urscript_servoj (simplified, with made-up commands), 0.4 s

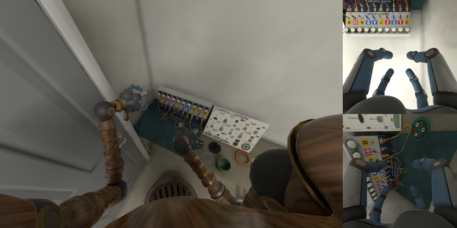R joints -32 -23 -1 136 -35 -92 -74, 458 -188 239, 56 -32 -76, -2 92 -40, 100, tips 0 -60 179, 60 0 179, 0 60 179, -60 0 179. L joints 24 7 -30 138 29 -85 -60, 648 67 488, 70 -52 -48, 15 77 -62, 60, tips 0 40 179, 40 0 178, 0 -40 178, -40 0 179. Torso joints 580. Base. Head -10 54. Camera 106 -13 1014, 57 -11 -81, -18 -98 0
right: servoj([-0.5663, -0.3991, -0.0115, 2.3802, -0.6150, -1.6009, -1.2833])
right: rq_move(125)
right: set_thumb([0.000, -0.060, 0.179])
right: set_index([0.060, 0.000, 0.179])
right: set_middle([0.000, 0.060, 0.179])
right: set_ring([-0.060, 0.000, 0.179])
left: servoj([0.4253, 0.1251, -0.5274, 2.4010, 0.4982, -1.4904, -1.0523])
left: rq_move(177)
left: set_thumb([0.000, 0.040, 0.179])
left: set_index([0.040, 0.000, 0.178])
left: set_middle([0.000, -0.040, 0.178])
left: set_ring([-0.040, 0.000, 0.179])
set_torso([0.580])
set_base([0.000, 0.000, 0.0000])
set_head([-0.1827, 0.9484])

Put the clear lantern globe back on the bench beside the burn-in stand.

right: servoj([-0.4982, -0.4723, 0.0767, 2.4305, -0.3780, -1.5959, -1.3672])
right: rq_move(114)
right: set_thumb([0.000, -0.064, 0.179])
right: set_index([0.064, 0.000, 0.179])
right: set_middle([0.000, 0.064, 0.178])
right: set_ring([-0.064, 0.000, 0.178])
left: servoj([0.4243, 0.1256, -0.5280, 2.4009, 0.4969, -1.4899, -1.0510])
left: set_ring([-0.040, 0.000, 0.178])
set_base([0.000, 0.000, -0.0001])
set_head([-0.1824, 0.9468])
